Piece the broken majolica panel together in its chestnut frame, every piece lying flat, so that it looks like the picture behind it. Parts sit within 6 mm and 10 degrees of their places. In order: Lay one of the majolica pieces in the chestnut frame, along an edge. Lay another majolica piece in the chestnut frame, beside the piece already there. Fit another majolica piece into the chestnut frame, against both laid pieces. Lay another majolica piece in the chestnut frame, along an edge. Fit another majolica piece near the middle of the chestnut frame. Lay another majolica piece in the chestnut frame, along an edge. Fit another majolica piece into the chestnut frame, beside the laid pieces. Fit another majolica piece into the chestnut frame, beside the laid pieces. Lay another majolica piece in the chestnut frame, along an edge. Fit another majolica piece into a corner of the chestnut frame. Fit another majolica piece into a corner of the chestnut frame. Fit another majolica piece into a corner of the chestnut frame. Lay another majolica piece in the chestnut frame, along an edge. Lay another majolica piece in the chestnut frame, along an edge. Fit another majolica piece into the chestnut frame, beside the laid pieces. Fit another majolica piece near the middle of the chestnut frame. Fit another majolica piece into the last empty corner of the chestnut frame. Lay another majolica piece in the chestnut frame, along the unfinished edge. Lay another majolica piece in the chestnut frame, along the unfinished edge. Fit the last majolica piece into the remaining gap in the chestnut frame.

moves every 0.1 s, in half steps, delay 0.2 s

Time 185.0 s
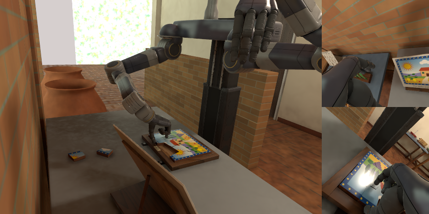C519 R506611467512599510583484554032t515514624i515579626m506543573r490541565l479539559e450549512 L542510368500600500539500592096t515512623i521394624m504394625r487393622l472396602e615507394

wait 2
R502498502t500502500
hold
Rt501502500
hold
R500496502t500494500i500507500m500500501
R498490502t500493500l500500501
R492482499500504500500t500493500r500500501
R481474493500510502500t500497500
R454472483498524502500e480478523
R421476472497542504500e476478541
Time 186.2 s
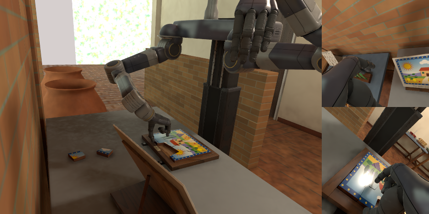C519 R505608466512599510584484552041t515508625i515586626m506543574r490541566l478539559e449547513 L543510368500600500539500592096t515512623i521394624m504394625r487393622l472396602e615507394

R398482465497554506500e477484547
R391486460497558506500e481486544
R389490458497560506500e487490534
R389494458499560508500e492492527
R387502457499560508500e496496516
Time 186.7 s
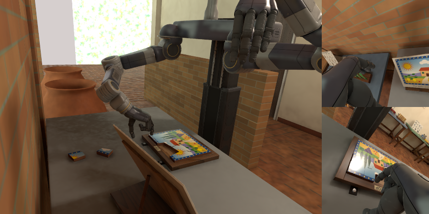C519 R484603458511599503598489516042t515508625i515586626m506543574r490540566l478539560e444543522 L542510369500600500539500592096t515512623i521394624m504394625r487393622l472396602e614507394

R387508457499560508500e497496506
R389512458501560508500e499496494
R389514456501560506500e504498486
R393516458501558506500e505498477
R401518461501554506500e507498469
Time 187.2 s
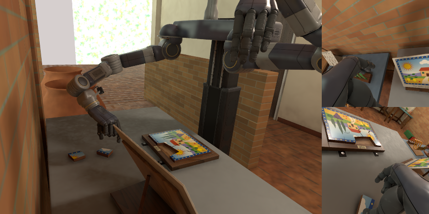C519 R452604445505600499591495460042t515508625i515586626m506543574r490540566l478539560e442541526 L542510368500600500539500592096t515512623i521394624m504394625r487393622l472396602e615507394

R418516466501546506500
R443512475501532506500
R468508487501518504500
hold
R500500500500502502500
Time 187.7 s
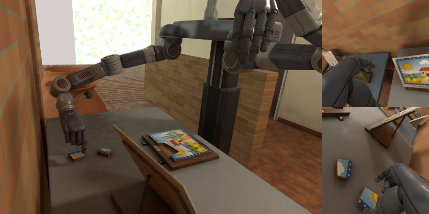C519 R427608435501600500564499423042t515508625i515586626m506543574r490540566l478539560e444541518 L542510368500600500539500592096t515512623i521394624m504394625r487393622l472396602e615507394

hold
hold
R504508503t500505500i500498500
R504518503
R502522502i500497500
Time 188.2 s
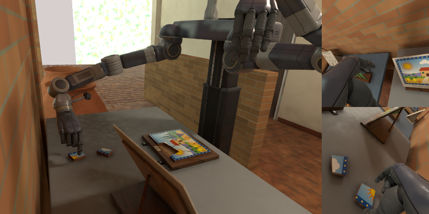C519 R425609434500600500561500421042t515508625i515586626m506543574r490540566l478539560e445542517 L542510368500600500539500592096t515512623i521394624m504394625r487393622l472396602e615507394

R502520502t500503500i500497500
R502516502t500503500i500497500
R501514504t500503500i500497500
R501512504t500503500i500496500
R502508502t500503500i500495500
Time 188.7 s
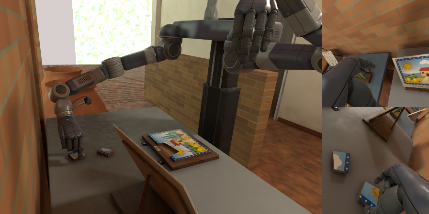C519 R426615434500600500561500421034t515514625i515582626m506543574r490540566l478539560e446544516 L542510368500600500539500592096t515512623i521394624m504394625r487393622l472396602e615507394

Rt500504500i500494500
Rt500504500i500494500
Rt500499500i500493500
Rt501504499i501494499r500500499
Rt501510498i501489498m500500498r500500497l500500498
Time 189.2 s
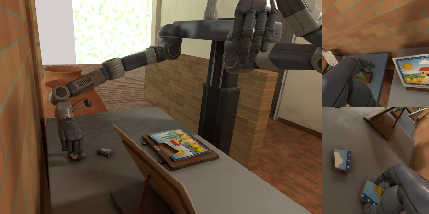C519 R426616434500600500562500421028t515517625i515576626m506543574r490540566l478539560e447545515 L542510368500600500539500592096t515512623i521394624m504394625r487393622l472396602e615507394

R501496504t501517497i502487497m500500497l501500497
R506476503500498500500m500500497r500500497
R516456504500492500500t501517497i502485497m500500497r500500497l501501497
R555454508500474500500i501485497m500500497r500500497e488476516
R599462512500454500500m500500497r500500497l500500498e488478512
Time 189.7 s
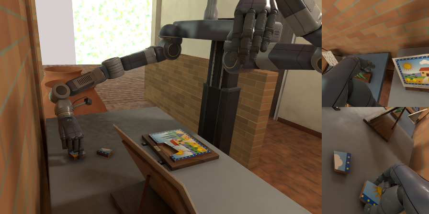C519 R427612434500600500564500423026t515517624i516574626m506543570r490540562l479540557e445543517 L542510368500600500539500592096t515512623i521394624m504394625r487393622l472396602e615507394

R619466513500442500500m500500497r500500497l500500498
R625470514500438498500
R628478513500438498500m500500497r500501497l500501498e506492475
R628488513500438498500
R628496513500436500500
